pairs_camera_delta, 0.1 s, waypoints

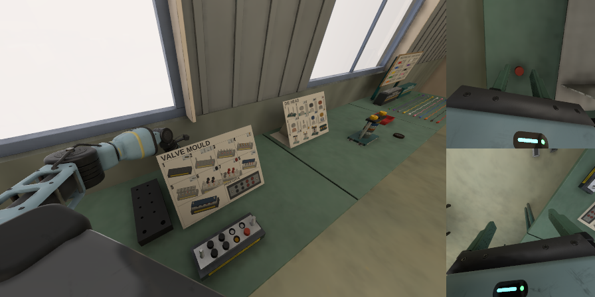R 466 125 160, 0 79 62, -94 -21 27, 110. L -202 84 793, 32 67 67, 35 57 -74, 41. Base. Head 20 38. Camera 599, 0 -79 -61

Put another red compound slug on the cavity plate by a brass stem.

R: position x=+0 y=+0 z=+2 rotation rx=-0.1 ry=+0.0 rz=+0.2 | L: position x=+0 y=+18 z=+16 rotation rx=+0.0 ry=+0.1 rz=+0.1 | base forward=+0 left=+0 turn_left=+0.0 | head pan=-0.5 tilt=+0.5
